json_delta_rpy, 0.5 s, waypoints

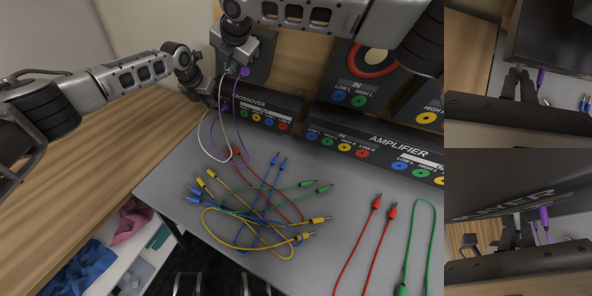R 626 -21 1020, 54 5 -84, -46 -82 -34, 10. L 632 41 891, 32 -36 -88, -49 -86 17, 10. Base. Head 0 49. Camera 113 3 1245, 66 0 -75, 0 -100 0

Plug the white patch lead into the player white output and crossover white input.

{"right": {"position": {"x": 18.6, "y": -15.6, "z": 1.7}, "rotation": {"roll": -0.7, "pitch": -2.2, "yaw": -1.3}, "grip": 0.00}, "left": {"position": {"x": 14.6, "y": -8.9, "z": 3.8}, "rotation": {"roll": -1.0, "pitch": -1.7, "yaw": 0.4}, "grip": 0.00}}
